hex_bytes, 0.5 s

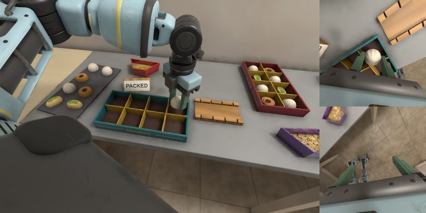R 436 131 -62, 0 100 1, 81 0 -58, 110. L 60 340 337, 1 100 0, 56 0 -83, 45. Base. Camera 405, 0 74 67, 100 0 0

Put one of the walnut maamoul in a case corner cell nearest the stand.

8008008008008008000008038149608087F17EC99A800800800
